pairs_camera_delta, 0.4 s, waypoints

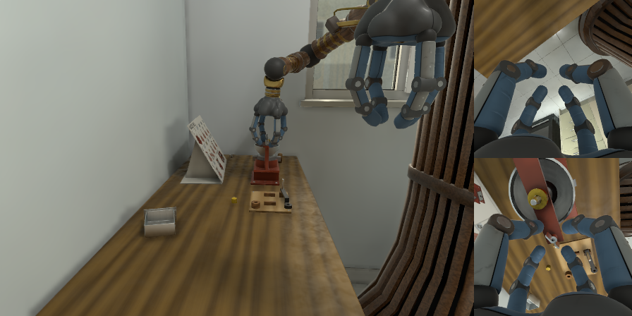R 123 -70 1267, -7 94 34, 36 34 -87, 49, tips 0 -34 179, 33 0 178, 0 35 179, -33 0 178. L 246 -69 497, 0 97 24, -9 -24 97, 36, tips 0 28 179, 27 0 179, 0 -27 179, -27 0 179. Base. Camera 420, 0 -97 -24

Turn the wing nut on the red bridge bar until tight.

R: position x=-6 y=+2 z=-19 rotation rx=-5.8 ry=+0.8 rz=-3.5 grip=+1 thumb thumb_x=+0 thumb_y=+0 thumb_z=+0 index index_x=+0 index_y=+0 index_z=+0 middle middle_x=+0 middle_y=+0 middle_z=+0 ring ring_x=-1 ring_y=+0 ring_z=+0 | L: position x=+0 y=+0 z=+0 grip=-1 thumb thumb_x=+0 thumb_y=-1 thumb_z=+0 index index_x=+0 index_y=+0 index_z=+1 middle middle_x=+0 middle_y=+0 middle_z=+1 ring ring_x=+0 ring_y=+0 ring_z=+1 | base forward=+0 left=+0 turn_left=+0.0
